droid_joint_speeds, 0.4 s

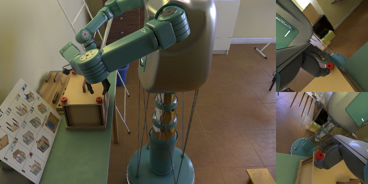R joints 70 38 -95 89 108 -79 -107, 343 -169 929, 0 0 -100, -88 47 0, 41, tips 15 19 124, 24 75 125, 7 74 125. L joints 71 20 -90 84 103 -99 -119, 344 101 971, 0 0 -100, 100 -8 0, 41, tips 16 -19 124, 24 -74 125, 6 -75 125. Torso joints 428. Base. Camera 185 1014 1597, -3 -82 -57, -100 4 -1

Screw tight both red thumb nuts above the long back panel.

[0.04, 0.03, 0.02, 0.07, 0.02, -0.04, 0.05, 0.58, 0.000, 0.000, 0.000, 0.000, 0.000, 0.000, 0.000, 0.000, 0.000, 0.00, 0.00, 0.00, 0.00, 0.00, 0.00, 0.00, 0.58, 0.000, 0.000, 0.000, 0.000, 0.000, 0.000, 0.000, 0.000, 0.000, 0.000, 0.000, 0.000, 0.000]
